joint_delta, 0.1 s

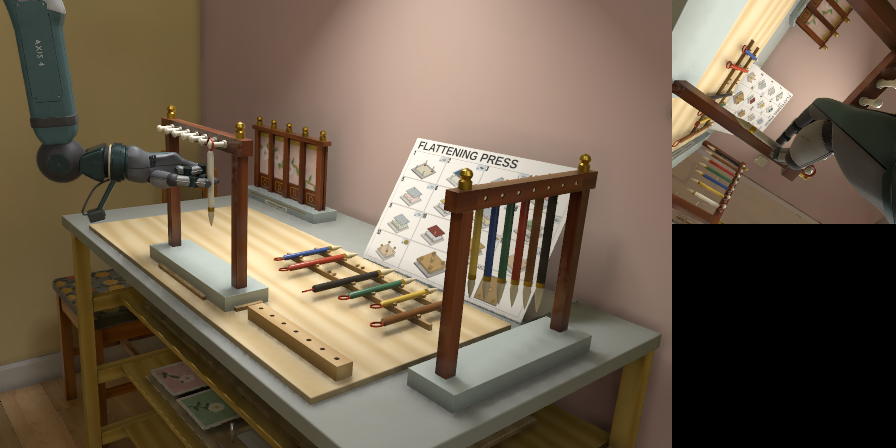R joints -56 62 112 -81 -86, 431 498 227, 94 33 -9, -33 94 2, 0, tips 15 36 124, 16 56 125, 6 45 62. Torso joints 782. Base. Camera 1279 -151 462, -63 73 -28, 75 66 5

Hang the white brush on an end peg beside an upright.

R496507482512500500t502512496i502489496m500500500 B500500500
